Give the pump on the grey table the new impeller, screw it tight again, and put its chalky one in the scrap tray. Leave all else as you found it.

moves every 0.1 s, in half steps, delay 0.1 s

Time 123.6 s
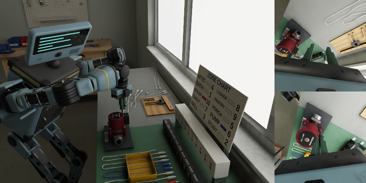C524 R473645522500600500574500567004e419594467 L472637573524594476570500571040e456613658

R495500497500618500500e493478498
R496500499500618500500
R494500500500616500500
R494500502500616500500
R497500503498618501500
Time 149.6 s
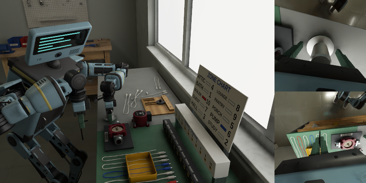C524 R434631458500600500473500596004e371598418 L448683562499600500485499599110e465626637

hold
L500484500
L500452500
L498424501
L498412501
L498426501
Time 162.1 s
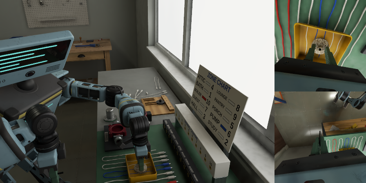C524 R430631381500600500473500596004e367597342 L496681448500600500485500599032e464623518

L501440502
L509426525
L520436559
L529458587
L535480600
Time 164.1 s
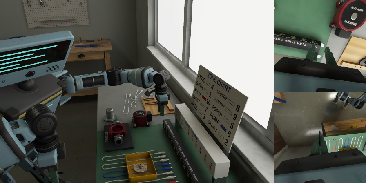C524 R430631381500600500473500596004e367597342 L527661534500600500484500599032e460615570

hold
hold
B500501500
L500500500 B499504500
B498508500
B497512500
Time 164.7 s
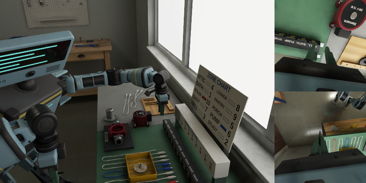C524 R430632382500600500473500596004e367597343 L527661535500600500484500599032e460615571

B496516500
B494519499
B493523499
B493526500
B493528500
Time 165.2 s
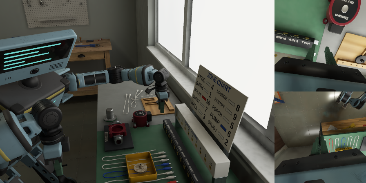C524 R431632391500600500473500596004e367597352 L528661544500600500484500599032e461615580

B492530499
B491533499
B491535500
B490536500
B490537499
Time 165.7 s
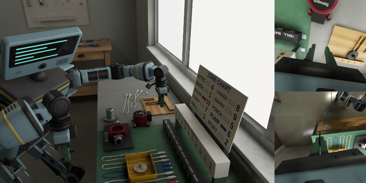C524 R432631409500600500474500596004e369597370 L529661562500600500484500599032e462615598

B490538499
B490538499
B490537499
B490537500
B490536500
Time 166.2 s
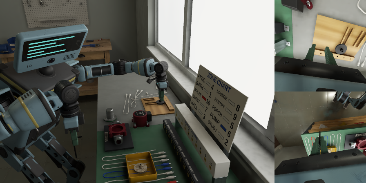C524 R434631430500600500474500597004e370597391 L532661583500600500485500599032e465615619

B491534499
B492532499
B492530500
B492528500
B493525499
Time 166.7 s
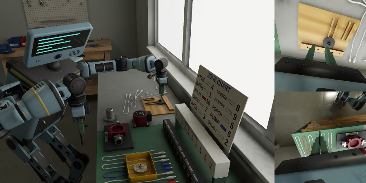C524 R436631449500600500474500597004e372597410 L533661601500600500485500599032e467615638

B494521499
B495518500
B496515500
B497511500
B498507500
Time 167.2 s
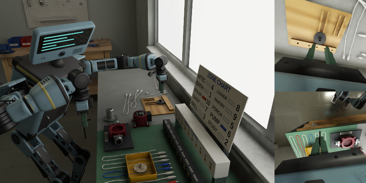C524 R436631461500600500474500597004e373597422 L534661613500600500485500599032e468615649

hold
hold
hold
hold
hold
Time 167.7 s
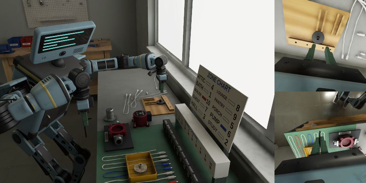C524 R437631463500600500474500597004e373597424 L535661614500600500485500599032e468615651

hold
hold
L494524487
L489548476
L493564481
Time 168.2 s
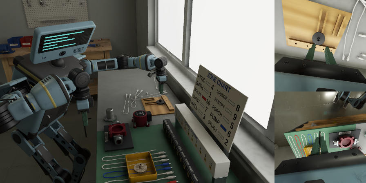C524 R437631463500600500474500597004e373597424 L534665613500600500485500599032e468616651

L498566492
L499560498
L500544500
L500522500
hold
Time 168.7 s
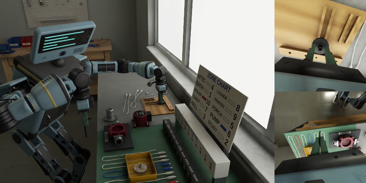C524 R437631463500600500474500597004e373597424 L533680611500600500485500599032e468623651

hold
L501500502500500500478
hold
L500500500
hold
hold
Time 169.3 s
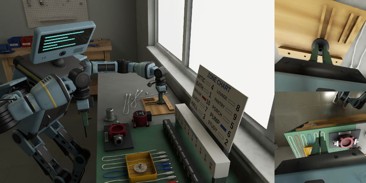C524 R437631463500600500474500597004e373597424 L533680611500600500485500599014e467624651

L500500500500500500495
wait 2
L500494500
L500472500
L497446495
L481434474e499470504
L464436450e502472499
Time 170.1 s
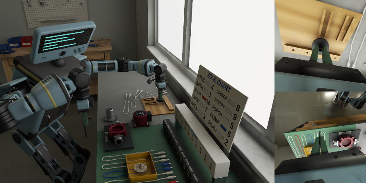C524 R437631463500600500474500597004e373597424 L532672610500600500485500599014e468622651

L450450428500500500500e503480495
L444466415
L441474412
L441476412
L440478415
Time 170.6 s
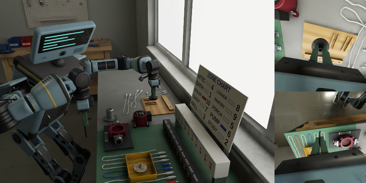C524 R437631463500600500474500597004e373597424 L518661589501600500485500599014e469617648

L440484413e514494459
L441490410e514492453
L441496410e513496449
L439500411e512500445
L439502411e511502439
